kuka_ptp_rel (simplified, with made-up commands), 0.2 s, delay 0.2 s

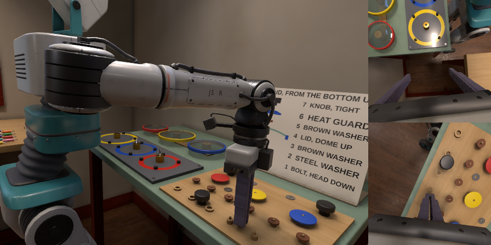R joints 96 118 -100 103 86 -87 -118, 209 -616 20, -1 0 -100, 97 24 -1, 5. L joints 88 90 -73 120 106 -98 -58, 329 377 135, 0 -17 -99, -100 0 0, 128. Torso joints 360. Base. Camera -190 -850 308, 67 71 -19, 73 -68 4

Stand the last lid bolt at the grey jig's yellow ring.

R: PTP_REL {A1 -0.02, A2 -0.07, A3 -0.01, A4 0.09, A5 0.00, A6 0.00, A7 0.19}
R: GRIP(6.0)
